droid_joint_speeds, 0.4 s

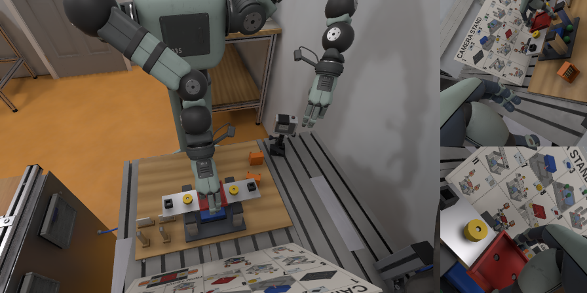R joints 118 -2 46 89 46 9 0, 568 -7 129, 0 -2 -100, 100 2 0, 69, tips 12 -3 104, 19 78 106, 5 78 104, -9 36 47. L joints 171 42 -9 126 9 -11 -62, 436 294 225, 0 1 -100, -86 52 0, 44, tips 13 -11 104, 20 -68 105, 5 -68 105, -8 -34 55. Torso joints 745. Base. Camera 844 -40 635, -65 13 -75, 20 98 0

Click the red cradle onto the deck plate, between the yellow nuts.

[0.02, 0.01, 0.00, 0.02, 0.00, -0.01, 0.00, 0.09, 0.002, -0.009, -0.004, 0.000, 0.012, 0.000, 0.000, 0.012, 0.000, 0.000, 0.000, 0.000, 0.00, 0.00, 0.00, 0.00, 0.00, 0.00, 0.00, 0.45, 0.000, 0.000, 0.000, 0.000, 0.000, 0.000, 0.000, 0.000, 0.000, 0.000, 0.000, 0.000, 0.000, 0.000, 0.000, 0.000]
